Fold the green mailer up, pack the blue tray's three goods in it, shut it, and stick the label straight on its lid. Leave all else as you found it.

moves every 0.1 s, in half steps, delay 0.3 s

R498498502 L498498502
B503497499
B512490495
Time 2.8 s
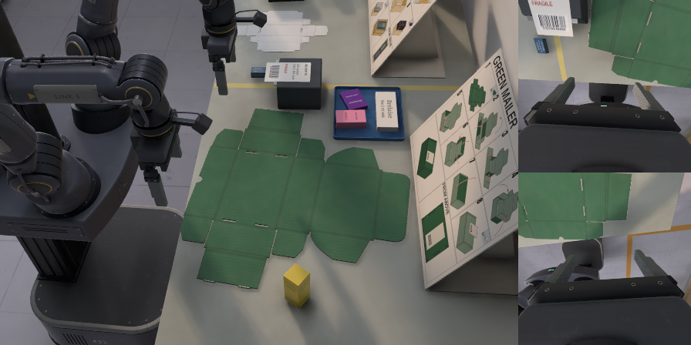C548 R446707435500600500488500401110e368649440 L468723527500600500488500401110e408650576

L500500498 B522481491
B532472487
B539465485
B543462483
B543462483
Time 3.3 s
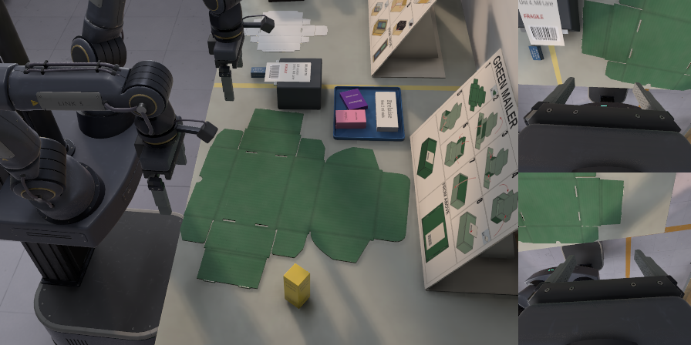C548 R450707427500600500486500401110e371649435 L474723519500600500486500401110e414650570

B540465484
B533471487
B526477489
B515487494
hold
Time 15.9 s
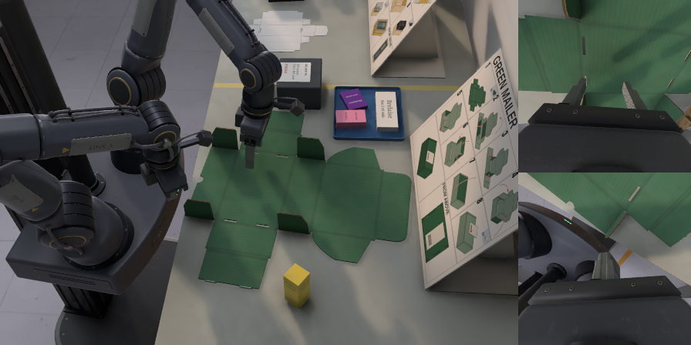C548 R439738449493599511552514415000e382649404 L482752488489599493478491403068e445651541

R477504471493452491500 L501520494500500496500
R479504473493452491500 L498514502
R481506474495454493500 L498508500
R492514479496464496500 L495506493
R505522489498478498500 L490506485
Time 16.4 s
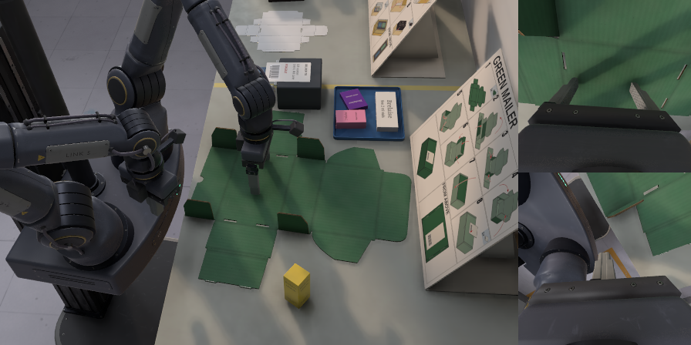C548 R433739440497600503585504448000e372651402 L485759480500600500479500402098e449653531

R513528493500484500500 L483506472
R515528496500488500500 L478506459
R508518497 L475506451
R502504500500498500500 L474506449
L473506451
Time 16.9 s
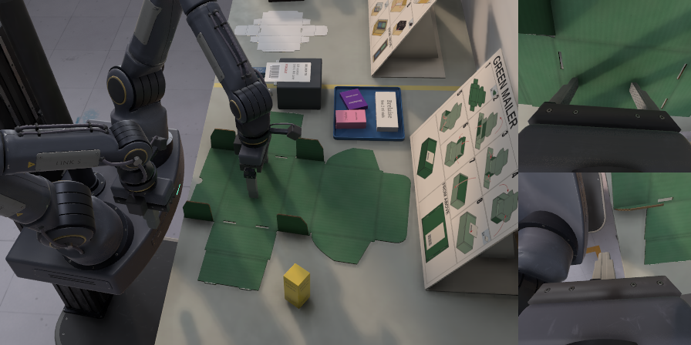C548 R432744435500600500597500476000e370652402 L484759477500600500479500402098e449653529

L477506457
L482508468
L488508479500500500500
L493512489
L494516495
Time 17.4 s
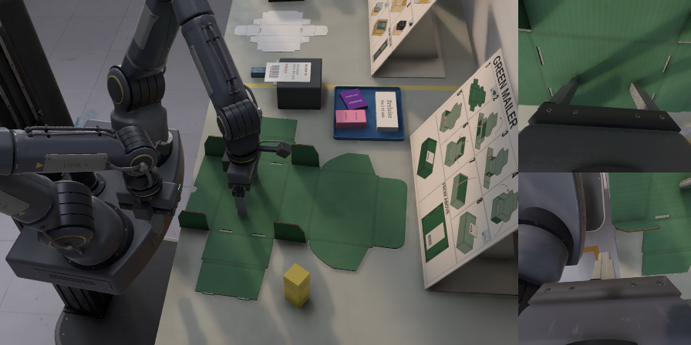C548 R434746435500600500598500479000e373651403 L478759465500600500479500402098e450653521

hold
hold
L500500502500498502500
R500498502 L507488511500494502500
R505498513 L519484544
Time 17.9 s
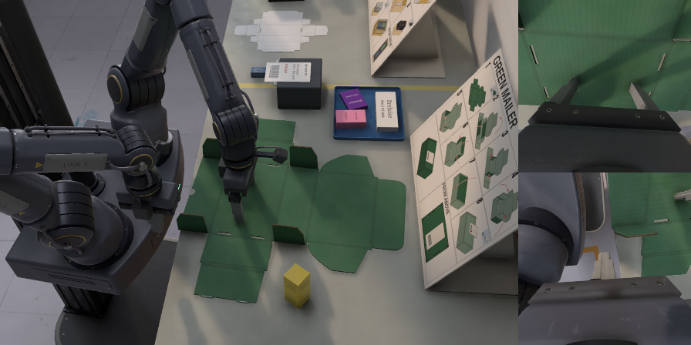C548 R433746435500600500598500479000e373651403 L477759462501600500479500402098e450654519

R511498525500498498500 L524490571
R514498532 L516504552
R515500530500498500500 L504514519
R515500528500496500500 L498518502
R513500528 L498516500
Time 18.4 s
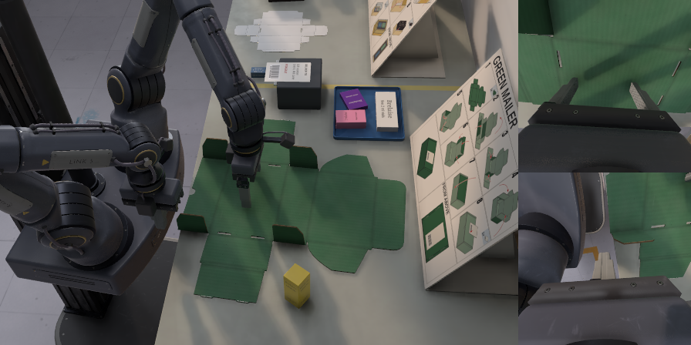C548 R435746438500600500598500480000e375651403 L481757472500600500481500402098e449653525

R508500517 L498516500
R503500506
R500500500500500500500
hold
R502498500
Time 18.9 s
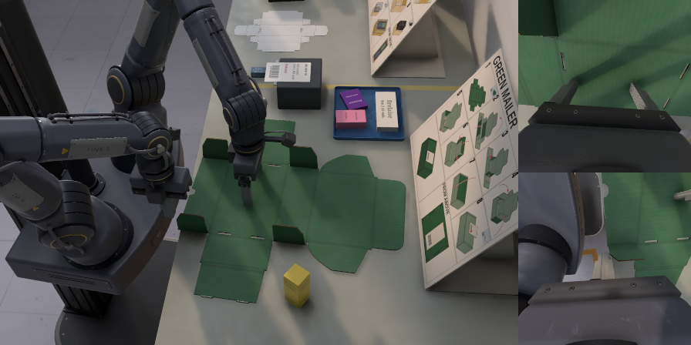C548 R439746444500600500598500481000e384649404 L481759472500600500481500402098e450653526

R517492496
R531484493
R543476491
R551474492
R564478489
R570488488
R572500486
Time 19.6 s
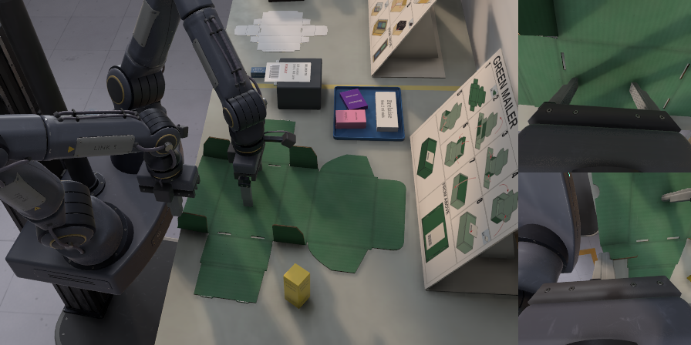C548 R444743443500600500598500482000e387648405 L481759472500600500481500402098e450653526

R570510486
R560516489 L498516500500500500500
R549518492
R539520492
R531514493
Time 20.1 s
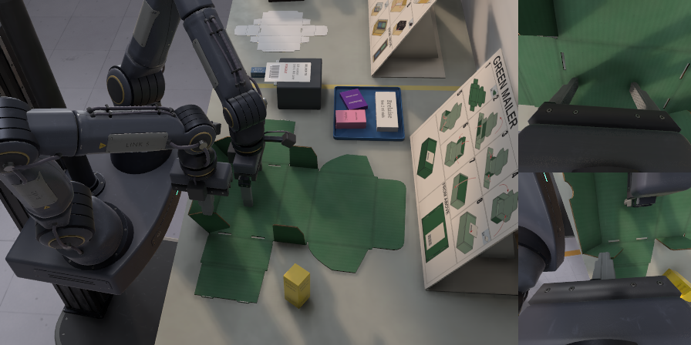C548 R462740440499600500598501481000e399648407 L481759472500600500481500402098e449653526

R531480493499498494500
R539446490497500490500
R574460484497500488500
R615492479499500488500
R631512477499500490500
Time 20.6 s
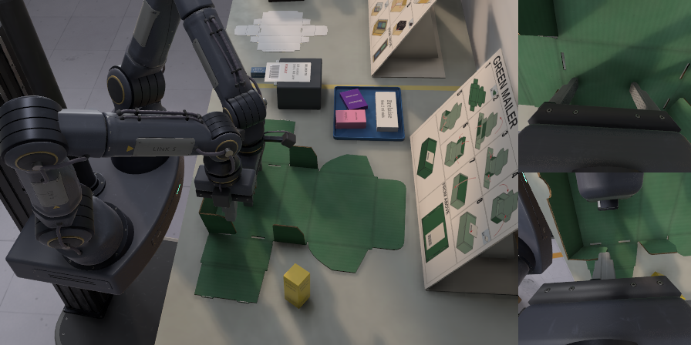C548 R473741438501600500598499482000e408649408 L481759472500600500481500402098e449653526

R625518478497500490500
R594540485497500492500
R557556492499500494500
R514534500499500492500
R479500504499500490500
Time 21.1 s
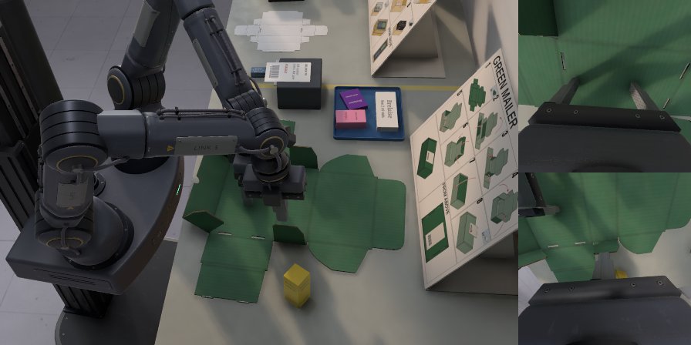C548 R501738432511599498598489482000e424654411 L481759472500600500481500402098e449653526

R459478509498500486500
R449476510498500486500
R438480511498500484500
R432486512496500483500
R426498514496500483500
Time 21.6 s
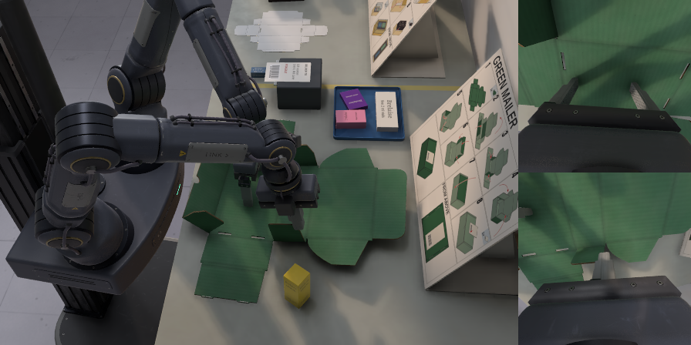C548 R505742432520598496596479482000e425654411 L481759472500600500481500402098e449653526

R428508512498500484500
R432516510498500486500
R443522510497500488500
R453528509499500492500
R465530506
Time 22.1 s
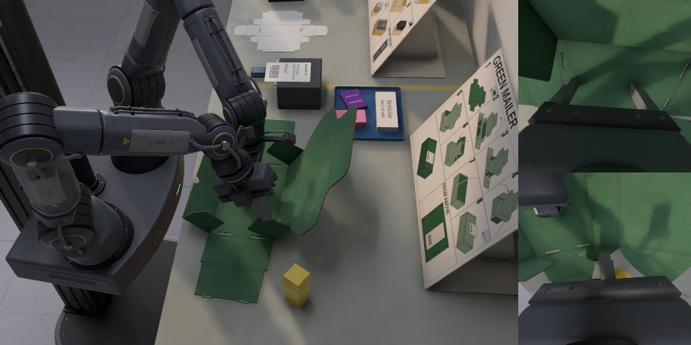C548 R488739435538592493591462483000e404648409 L481759472500600500481500402098e449653526

R481520504500500502500
hold
hold
hold
L494470503500510500500
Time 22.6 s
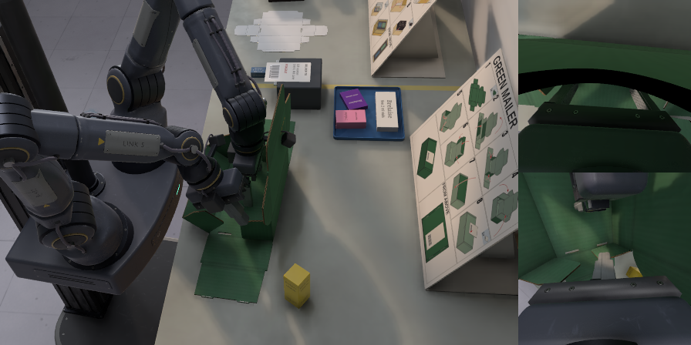C548 R478745437544590492588455484000e398648408 L481759472500600500481500402098e449653526

L491424507500520500508
L489400511500524500500
L488402517500528502500
L489436527498552504500
L490468535497578506500
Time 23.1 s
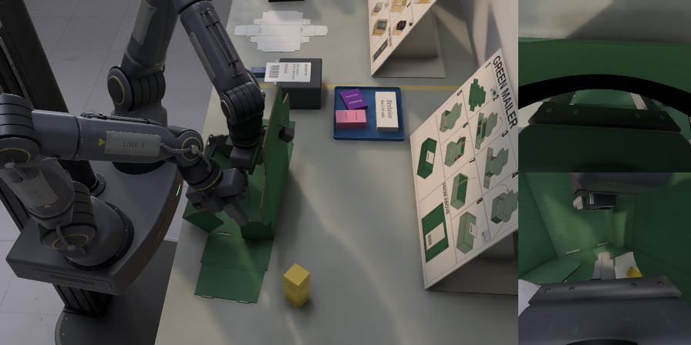C548 R478745437543590492588456484000e398648408 L480752473500600500474500403098e446651530

L489486541497588506500
L489490547497592506500
L488492549497592506500
L488496549497594506491
L494516538497590510500
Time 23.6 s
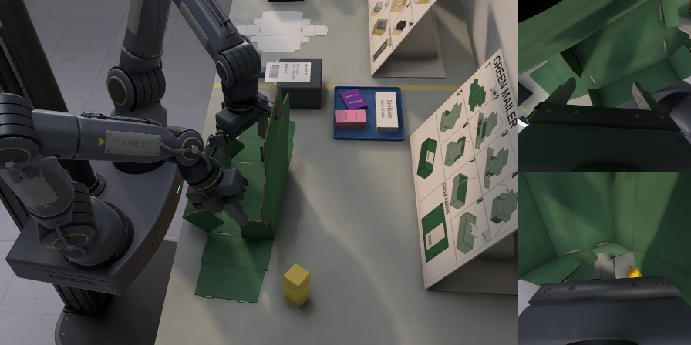C548 R478745437543590492588456484000e398648408 L478736481496600499427497432106e439649542

L497536526496582516481
L503536512498552518500
L508524503502518518464
L517512496504504521500
L525512495503500523469
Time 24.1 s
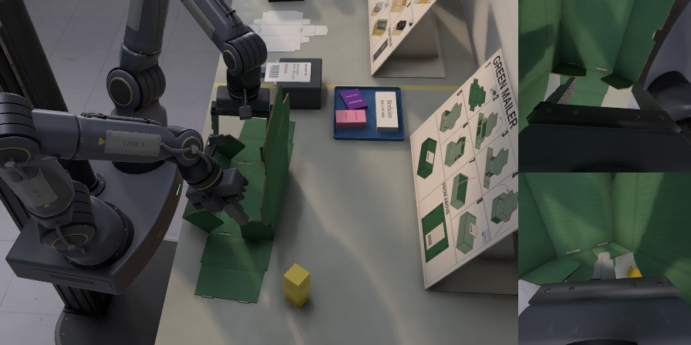C548 R478745437543590492588456484000e398648408 L476739492487599502401487510099e439650548

L527512497502498514500
L523512497502498502479
L519512496498498486500
R496502496502504502500 L515510496495500471494
R491488471507518513500 L510512497493500459500
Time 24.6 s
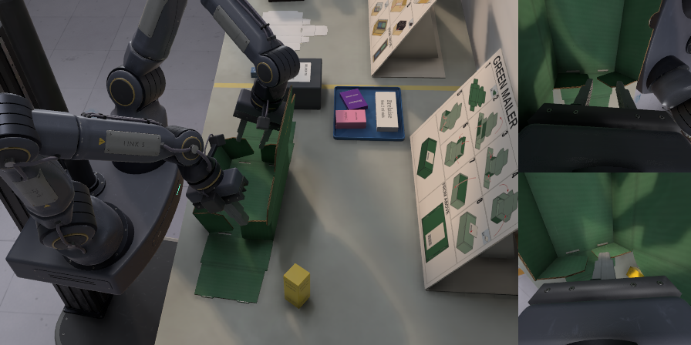C548 R478745437544590492588456484000e398647408 L481742491469595505407468518042e452655542

R486474442514536522500 L506512499491498455500
R478482425520558520500 L502512500493498469500
R474502414524576519500
R474512412524584517500 L496512500500500498500
R474514414522586517500
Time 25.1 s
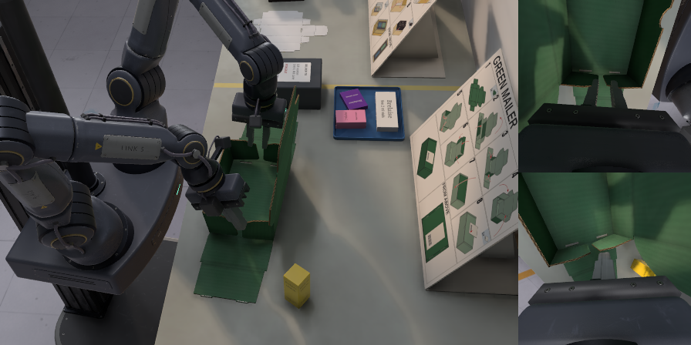C548 R477742431535593491588464469000e395648407 L485744491495600501402495519021e444651545

R475520419522584517500
R479530423520586516500
R485550436514588518500
R492564451508580517500
R497544473503548510500
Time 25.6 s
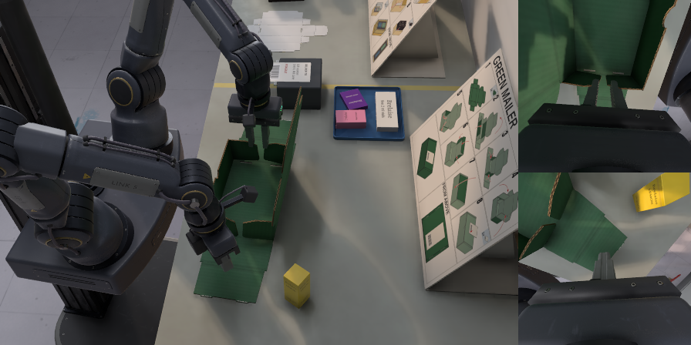C548 R470745407513599495543490410000e394648405 L485744491500600500402500519022e442651546

R499514492
R498500500500502500500
hold
R500500502
R499510508500500500500
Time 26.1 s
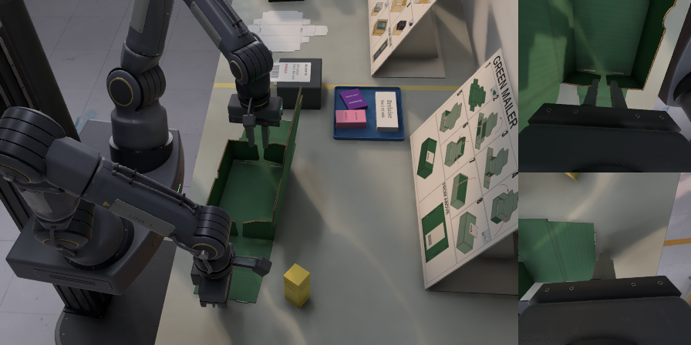C548 R468757396500600500489500401000e406650404 L485744490500600500402500519021e442651546

R496520514500502500500
R496514516
R500502514498502496500
R501496510496500483500
R501492508495500469500
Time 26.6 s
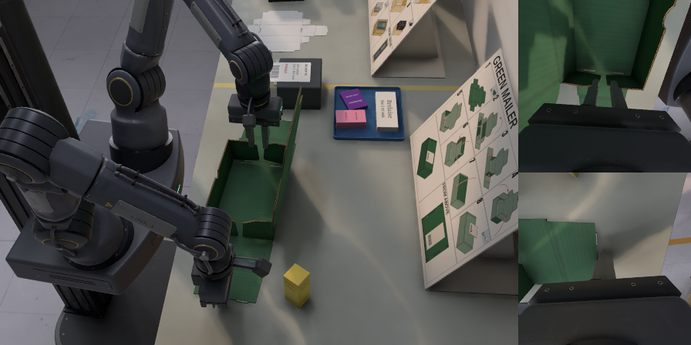C548 R467759398500600500488500401000e408651404 L485744490500600500402500519022e442651546

R501492508493500455500
R501490510490500449500
R501488512495504457500
R500484516500508468500
R500474516502510478500
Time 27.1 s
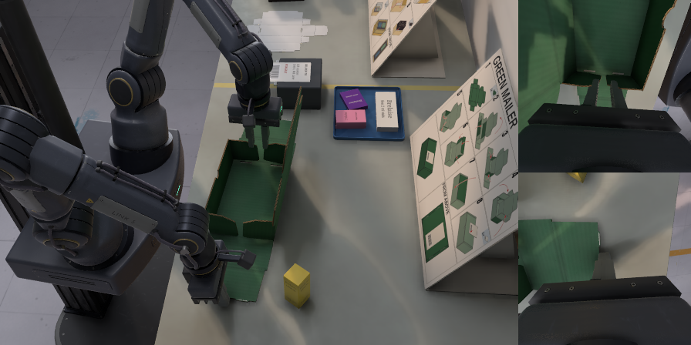C548 R468759399521598495486498401000e398649404 L485744490500600500402500519021e442651546

R502464518506510487500
R503454525505508493500
R505446529504506496500
R506444533504504498500
R506448537
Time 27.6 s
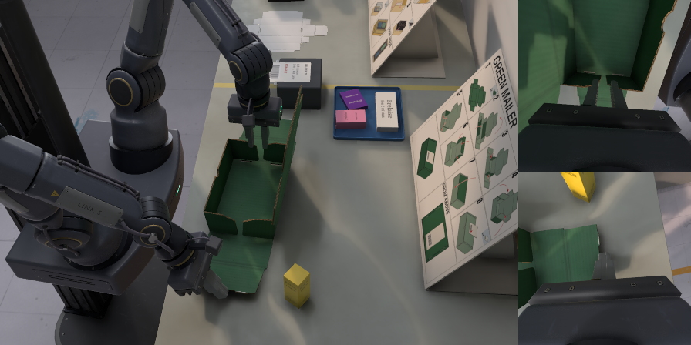C548 R468753401545589490477501403000e384649404 L485744490500600500402500519022e442651546

R509448545502500502500
R510446551504498504520
R513450560518492504500
R515462566534486504540
R514482570547486507540
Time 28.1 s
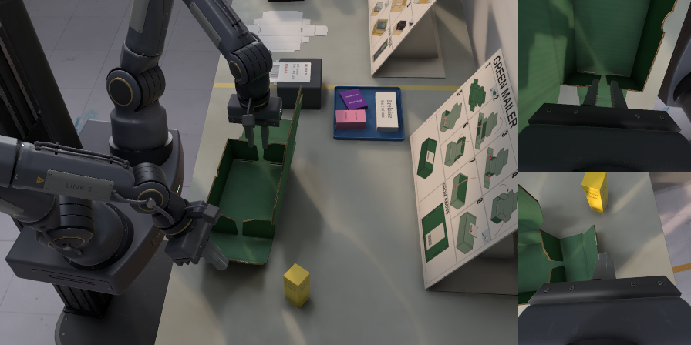C548 R469739409545589490474503404000e375650403 L485744490500600500402500519021e442651546

R514504574555490512540
R514524572553490514533
R514536568545490511529
R513542560527494509500
R510542550507496507500
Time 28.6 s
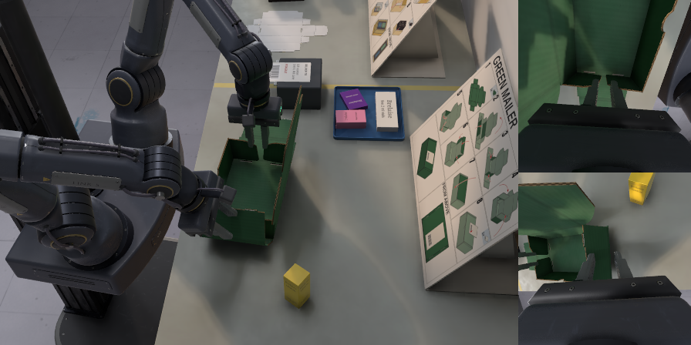C548 R473732427538589524481533408044e379650403 L485744490500600500402500519022e442651546

R507534543492498503500
R504524535480502500489e521494525
R501524522466506496500
R499524510457508491479
R498524500455506485500
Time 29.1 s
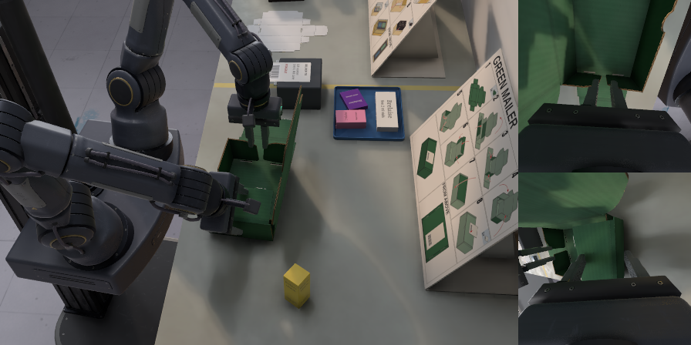C548 R477742442529585543483549414073e396648407 L485744490500600500402500519021e442651546

R498522496456506481467
R497522494462504480500
R499522494468502480490
R497520490478502483490
R497514490487502486475
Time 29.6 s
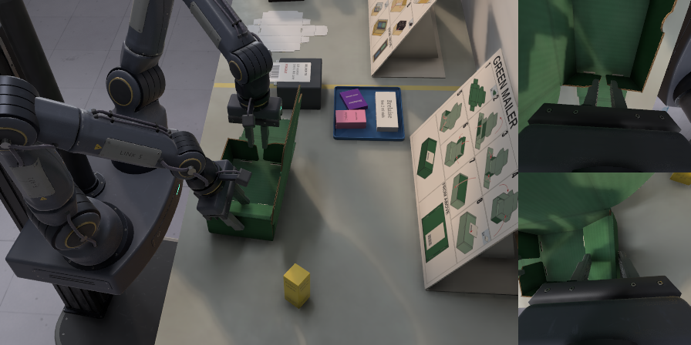C548 R477749443540592507480516403043e397645418 L485744490500600500402500519021e442651546

R495510487495502493500
R495510487
R497510490
hold
hold
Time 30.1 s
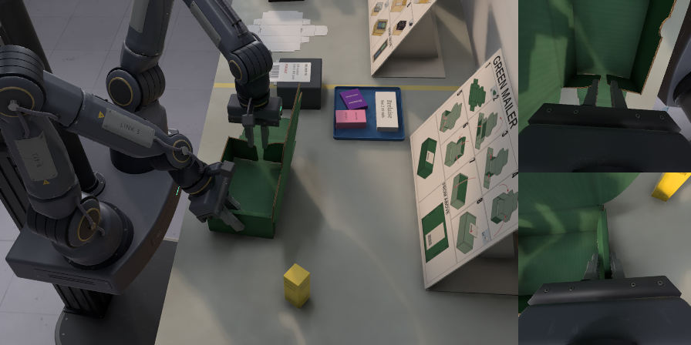C548 R476752441552585490480500402016e396644432 L485743490500600500402500519021e442651546

R498506496500500500497
hold
R498516496500500502506
R498528496
R498536496
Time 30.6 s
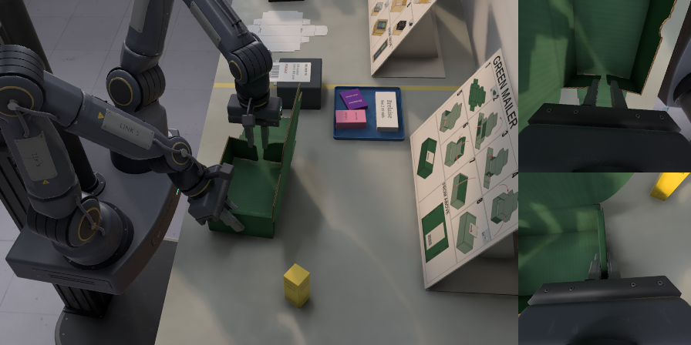C548 R476753440553584490480500402010e396644432 L485744490500600500402500519022e442651546

R498534496
R500524496
R501522494
R503520494
hold
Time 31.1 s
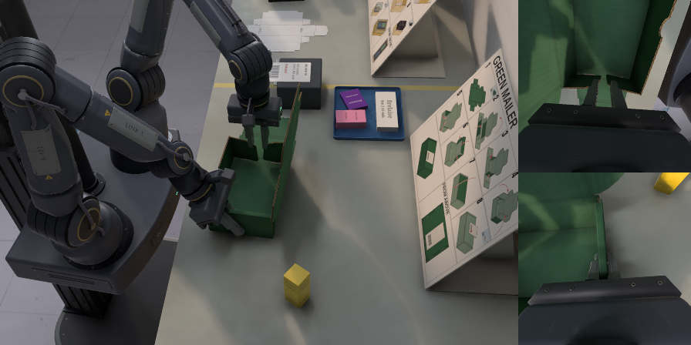C548 R476757440551585490480500402010e399644437 L485744490500600499402500519021e442651546

hold
R502510498 L500488516500502500500
R500502500 L506468533500498500500
R498500496 L513458548500462500500
R499502490 L515460560500424500500
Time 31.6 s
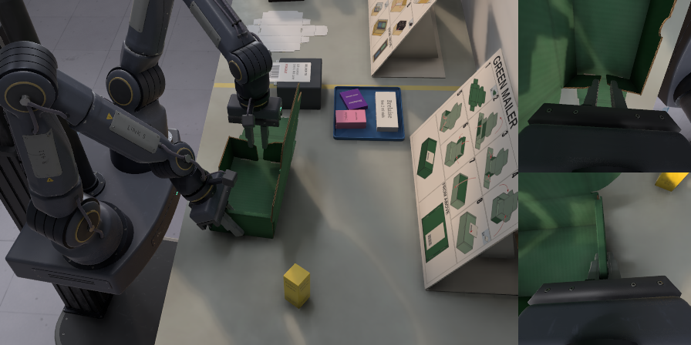C548 R475757440550586490480500402010e401644434 L485744490500600499402500519021e442651546

R497502477 L517480566500408500500
R494504465 L517504564502406500500
R493504459 L517524564502404500500
R493504457 L515536562500408500477
R495504459 L510550551500418500500
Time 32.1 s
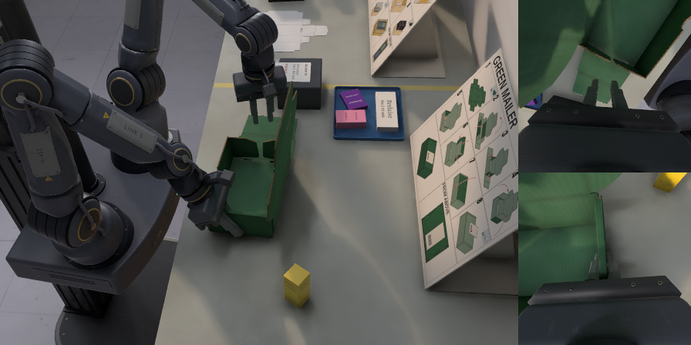C548 R475757439551585490480500402010e398644435 L488736504500600499403500474023e433649552

R496504463 L506562539500430500500
R497504471 L501570524502444500500
R498504480 L498570516502454498500
R500506486 L497544508500474498500
R501508490
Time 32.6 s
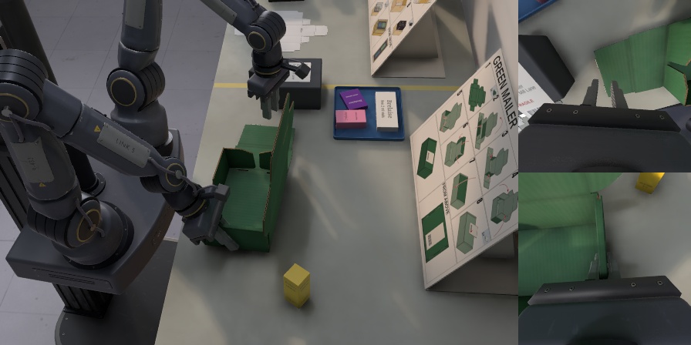C548 R473757430551586490481501402010e396644429 L492747519500600499452499412019e434650553

R501508490 L498498498500500500500
hold
hold
hold
hold
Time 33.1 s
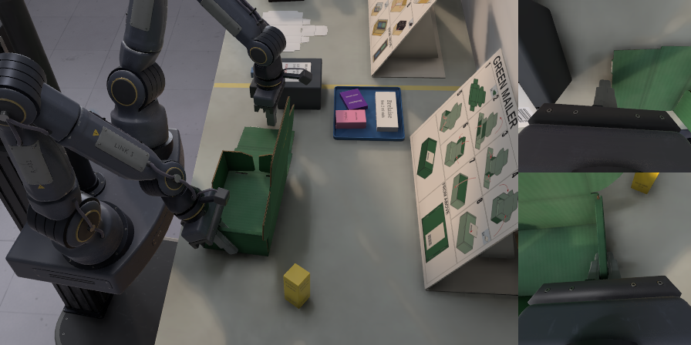C548 R472757429550586490480500402010e396644427 L492757522500600500473500404000e438651552

hold
L498498498
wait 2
L496508498
L494518495500498500500
L495514489
L496502485500500496500
L497496490498500484500
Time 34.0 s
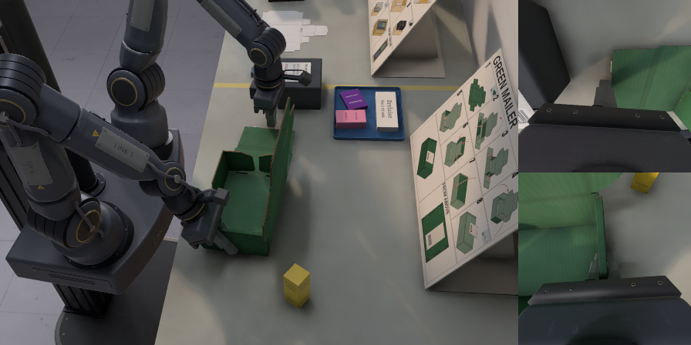C548 R472757429550586490480501402010e396644427 L492758521500600500472500404000e438651551

L497492492493500469500
L497490494489500454500
L497490494488500448500
L497488490489496458500
L495484487487492472500
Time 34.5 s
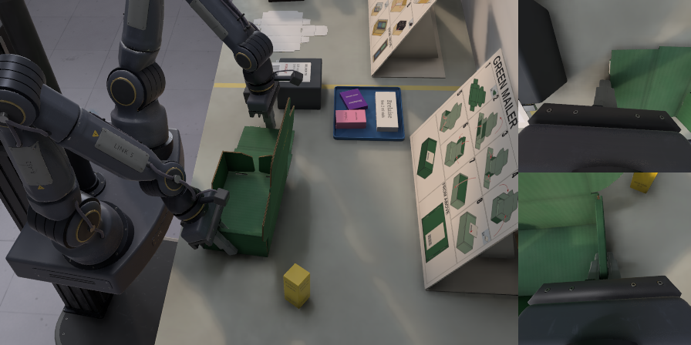C548 R472757429550586490480500402010e396644426 L492759520517599498474502404000e435650552

L495476487488490483500
L494466485491490491500
L494454481493490495500
L493446475494492499500
L493446471
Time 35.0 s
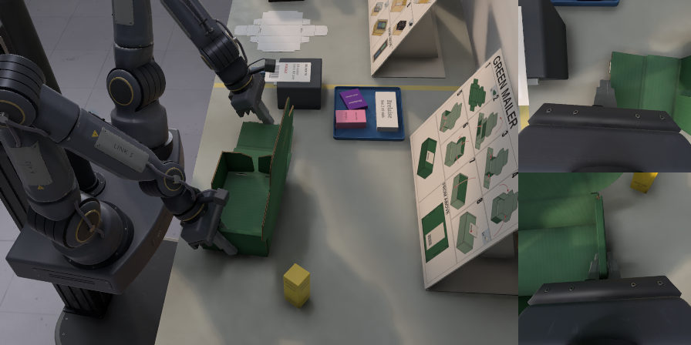C548 R472757429550586490481500402010e396644426 L491754519545589491481500402000e421648558

L494446465
L493446457500500502500
L490448449498500504520
L487452438485508510500
L485462434472514519540
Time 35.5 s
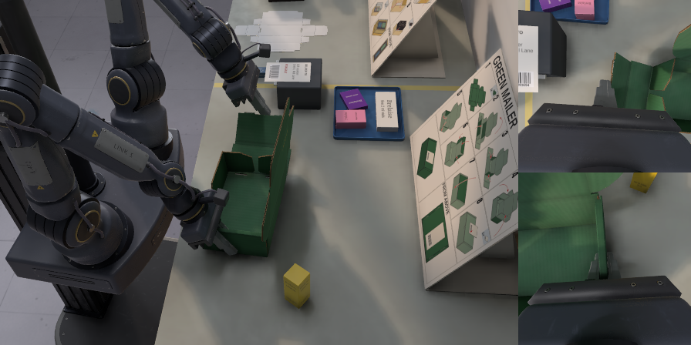C548 R472757428550586490480500402010e396644426 L490740513546588491486497401000e412650562

L486482430459514527540
L486502426454510531540
L488522428456510531532
L488538430463510528527
L489546438478506520500
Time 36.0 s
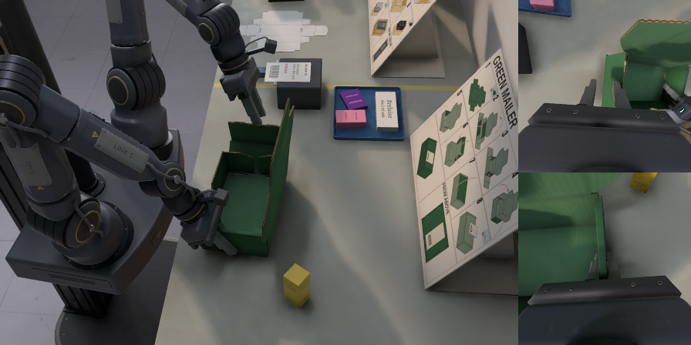C548 R472757428550586490480500402010e396644426 L486731496528590466481471406037e413650562

L490544449495504509500
L491534459510502501500
L491524469519498494490
L492524479530496483500
L495526491537494474479
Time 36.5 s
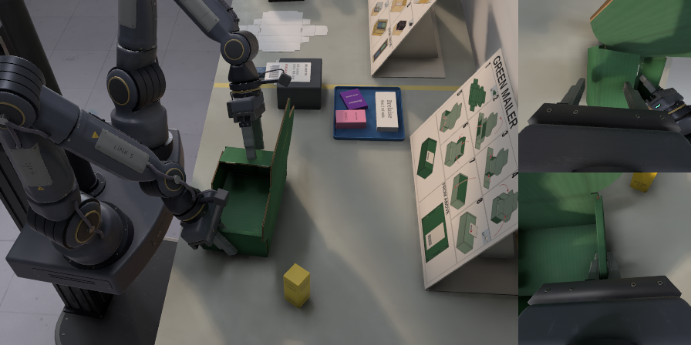C548 R472757428550586490480500402010e396644426 L484741479509585447483449416072e428648553

L498524498538492468500
L499522506532492465477
L499522508528496467500
L499522506522498470490
L501522510515498476490
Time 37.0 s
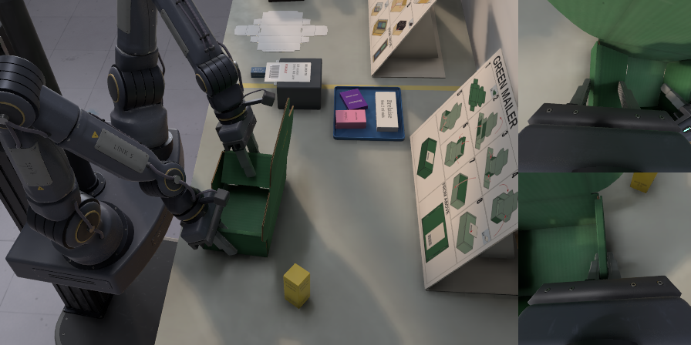C548 R472757428550586490480500402010e396644426 L483748477531592475480481404046e429646542

L501516510506498483490
L500512514501498492479
L502510516500500498500
hold
L501512512
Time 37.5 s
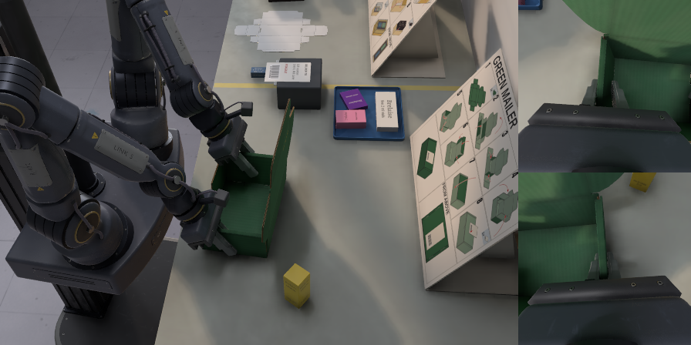C548 R472757428549586490480500402010e396644425 L483752479552585489480499402024e424644529

hold
hold
hold
hold
hold
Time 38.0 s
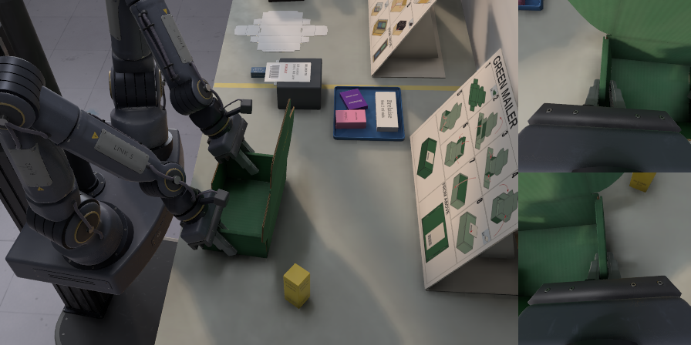C548 R472757428549586490480500402010e396644425 L483752480552584486479497402017e423644531

hold
hold
hold
hold
hold
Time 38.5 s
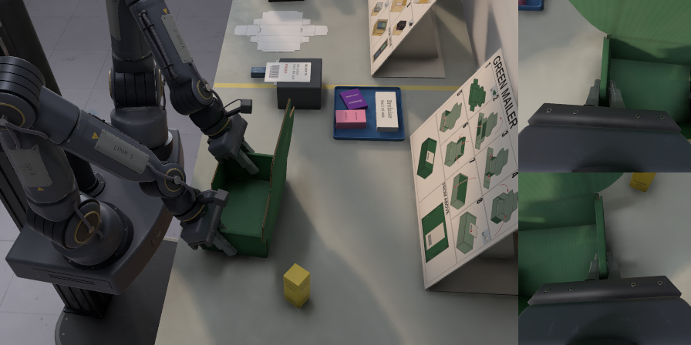C548 R472757428549586490480500402010e396644425 L483752480552584487479498402015e423644531

hold
L500504504504498502495
L498500502
L498496500
L500494500
hold
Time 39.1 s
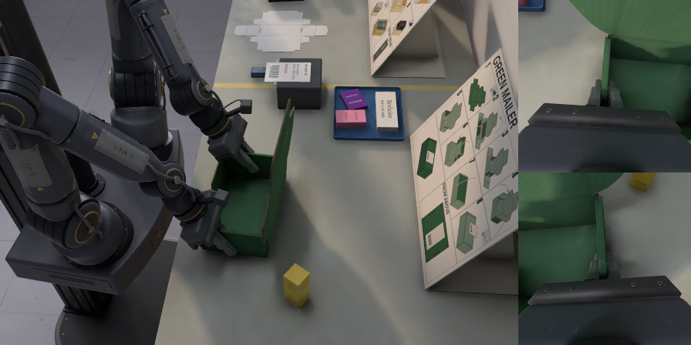C548 R472757428549586490480500402010e396644425 L483752480553584488480499402012e423644531

hold
hold
hold
hold
L498516498
L498530500
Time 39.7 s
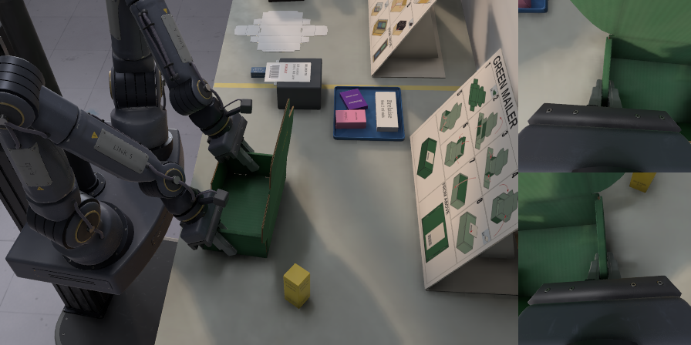C548 R472757428550586490480500402010e396644426 L483751481552585490480501402009e423644531

L498534500
L500536500
L500532498
L500526498
hold
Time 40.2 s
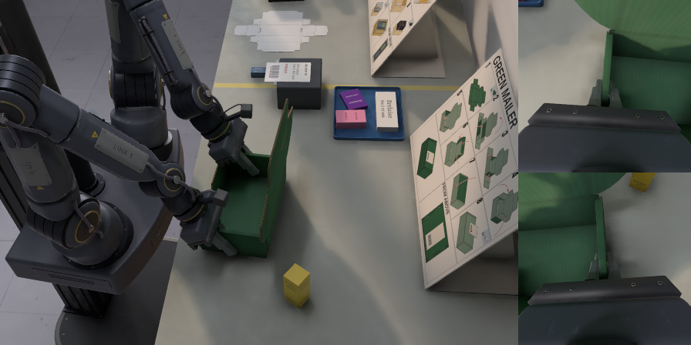C548 R472757428550586490480500402010e396644426 L483755481552585490480500402010e424644527

hold
hold
L504516498
R500500500500500500500 L500500500500500500500
hold
